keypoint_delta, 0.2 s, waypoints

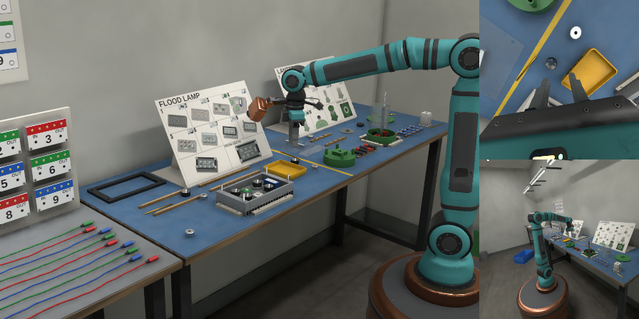R 193 640 1854, 0 100 -1, 13 -1 -99, 38. Base. Camera 730, 0 36 93, 100 -1 0

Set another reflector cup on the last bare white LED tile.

R508531515500499501503499502 B500500500
